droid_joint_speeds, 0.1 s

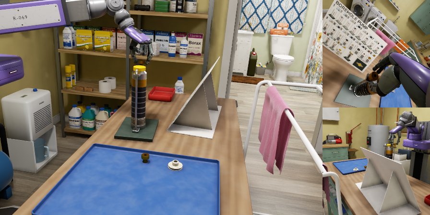R joints -29 99 53 -21 -69 38, 619 266 286, -1 1 -100, 99 -10 -1, 34, tips 15 23 122, 24 72 123, 6 72 123, -8 29 72, -18 31 64. Torso joints 705. Base. Camera 908 -838 503, -17 92 -34, 98 19 5

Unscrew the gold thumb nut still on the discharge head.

[-0.24, -0.06, 0.176, -0.67, -1.12, 1.93, 0.64, 0.000, 0.000, 0.000, 0.000, 0.000, 0.000, 0.000, 0.000, 0.000, 0.008, -0.007, -0.013, -0.001, -0.011, -0.013, 0.000, 0.000, 0.000, 0.00]
